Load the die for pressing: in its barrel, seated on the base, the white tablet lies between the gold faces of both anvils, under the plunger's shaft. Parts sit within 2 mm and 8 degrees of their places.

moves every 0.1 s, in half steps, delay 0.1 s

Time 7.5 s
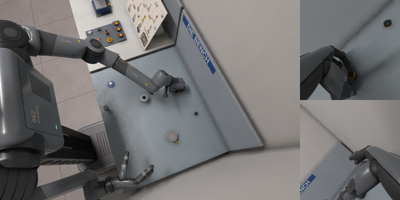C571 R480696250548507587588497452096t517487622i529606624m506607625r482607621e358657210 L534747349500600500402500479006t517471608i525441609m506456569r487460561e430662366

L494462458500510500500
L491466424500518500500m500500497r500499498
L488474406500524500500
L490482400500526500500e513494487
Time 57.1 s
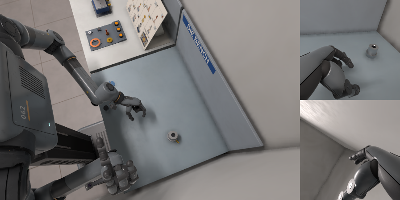C571 R471602253487430570548434443096t517487622i529606623m506607625r482607621e386669215 L474723306518578440409491460028t517484623i526423625m506457575r487460567e379666383

L401500544499504502500e414456539
L403504544499506502500
L402508545
L402512545500504500500
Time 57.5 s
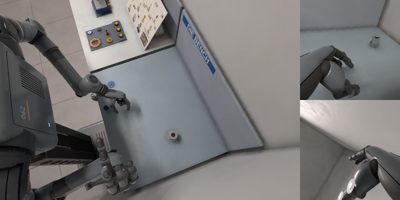C571 R471602253487430570548434443096t517487622i529606623m506607625r482607621e386669215 L453723316516578440408490463028t517484623i526423625m506457575r487460567e360657391

L402518543500506500500
L411520539
L423522535499502502500
L445516525
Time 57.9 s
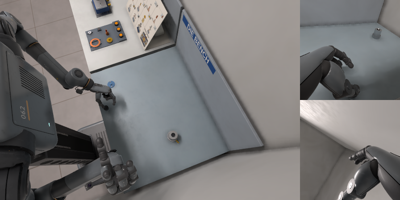C571 R471602253487430570548434443096t517487622i529606623m506607625r482607621e386669215 L433726326514578440407490465028t517484623i526423625m506457575r487460567e340646391

L464510514500502500500
L481506507
L493504503
hold
